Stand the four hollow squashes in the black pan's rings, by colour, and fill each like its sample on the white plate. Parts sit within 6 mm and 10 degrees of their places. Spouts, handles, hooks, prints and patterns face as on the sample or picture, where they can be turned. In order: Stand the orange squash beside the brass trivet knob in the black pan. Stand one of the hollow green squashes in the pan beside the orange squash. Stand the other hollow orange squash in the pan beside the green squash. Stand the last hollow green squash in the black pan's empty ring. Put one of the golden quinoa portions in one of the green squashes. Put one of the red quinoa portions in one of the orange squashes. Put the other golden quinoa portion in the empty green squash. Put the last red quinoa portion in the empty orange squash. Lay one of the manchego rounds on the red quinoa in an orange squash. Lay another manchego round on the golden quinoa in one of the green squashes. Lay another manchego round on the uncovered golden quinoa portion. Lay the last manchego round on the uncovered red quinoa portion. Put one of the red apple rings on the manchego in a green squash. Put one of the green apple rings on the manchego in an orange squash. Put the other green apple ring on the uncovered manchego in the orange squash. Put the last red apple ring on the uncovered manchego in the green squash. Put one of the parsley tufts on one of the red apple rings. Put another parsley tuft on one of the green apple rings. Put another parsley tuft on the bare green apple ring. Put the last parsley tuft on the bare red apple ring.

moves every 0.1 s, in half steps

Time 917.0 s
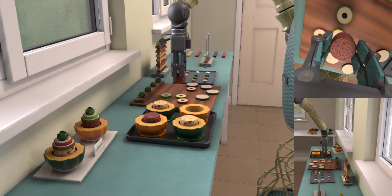C518 R530574557500600501525499597051e606437607

R512500388e481496428
R512500390e483500430
R512500388e485502427
R510500390e485502427
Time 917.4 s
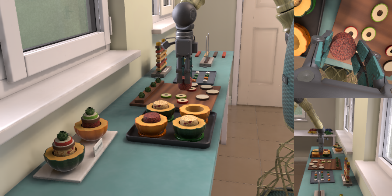C518 R533574533500600501525499597051e602437590

R512500390e485504427
R512502390e486508425
R510504392e486512425
R509506396e487514429
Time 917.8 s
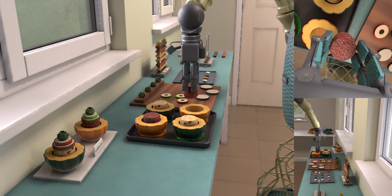C518 R535575512500600501525499597051e600438573

R508508420e489512447
R506510451
R501506478
hold
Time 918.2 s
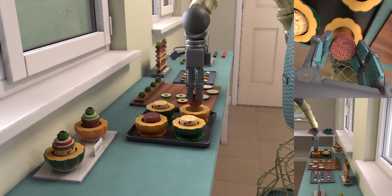C518 R537577497500600500525500597051e598440564

hold
hold
hold
hold
hold
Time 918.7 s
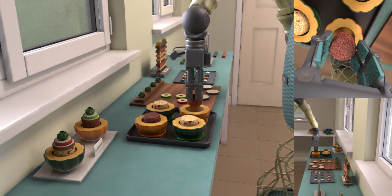C518 R536577497500600500525500597051e598440564

R500500502
hold
hold
hold
R500510500
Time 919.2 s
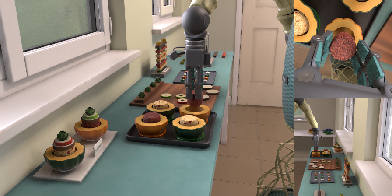C518 R536577497500600500525500597051e598440565

R500522500
R500540500
R500550500
R500542500
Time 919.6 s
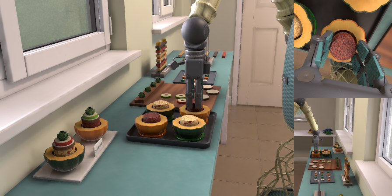C518 R536586497500600500525500597051e594443561

R500522500500500500517
R502508500
hold
hold
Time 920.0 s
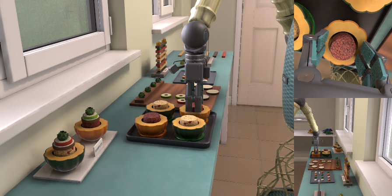C518 R536588497500600500525500597068e593444560

R500500500
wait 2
R500484500
R503468508
R513468541500494500500e520478548
R524476576500488500497e522476574
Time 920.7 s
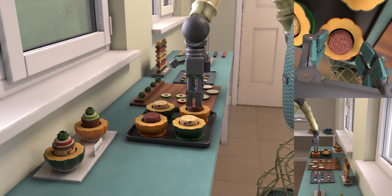C518 R538583500500600500523500597068e596441565

R528486595500484500500e523476586
R529494599500480500500e523482586
R529498599500480500500e523486586
R531500599502480500500e525488586
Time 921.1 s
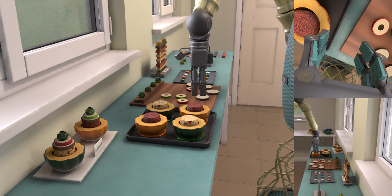C518 R544581522500600499510501600065e601437584

R531504599502478500500
R531508599502478500500
R528518595502480500500
R525528586502480500500
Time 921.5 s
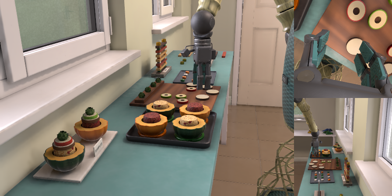C518 R550583543499600499494501600065e607436602

R517532556502482500500e493512541
R509530527502486500500e482512520
R503520510e488506502
Re497502494
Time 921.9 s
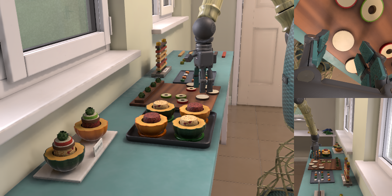C518 R553589551500600500483500599065e605438608

hold
hold
R498514498
R498528498
